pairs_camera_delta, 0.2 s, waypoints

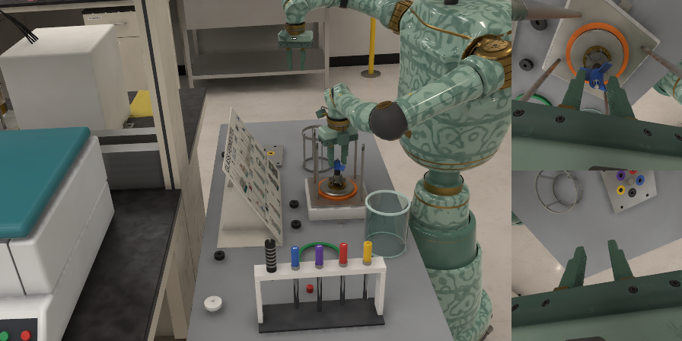R 141 -362 1898, 6 87 49, -96 -9 28, 32. L 252 -28 1681, 5 87 50, 95 -20 25, 32. Base. Camera 982, -6 -87 -50

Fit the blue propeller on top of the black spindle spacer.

R: position x=+0 y=+0 z=+0 | L: position x=+0 y=-5 z=-3 rotation rx=-0.1 ry=+0.0 rz=+0.1 | base forward=+0 left=+0 turn_left=+0.0
